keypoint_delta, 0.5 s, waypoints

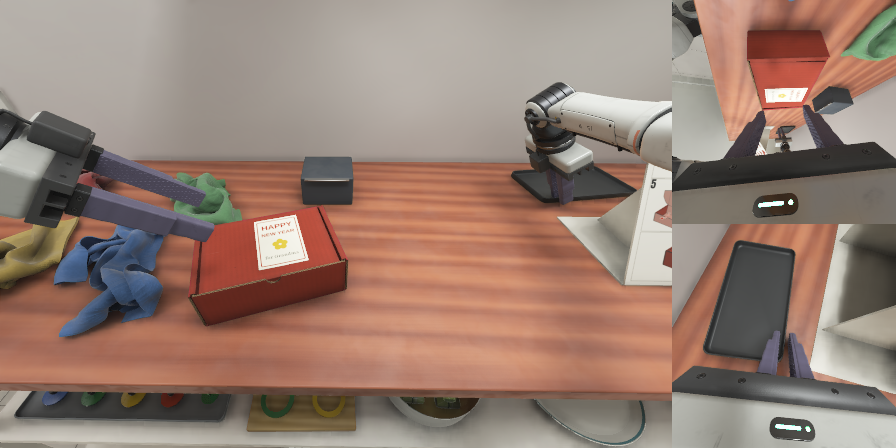R 541 371 550, 57 82 8, 13 1 -99, 16. L -182 220 286, 66 67 34, -45 0 89, 70. Base. Camera 393, 0 64 77, 100 0 0

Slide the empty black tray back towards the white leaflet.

R450440480495500540505500460 L500500500500501499501501499 B500500500
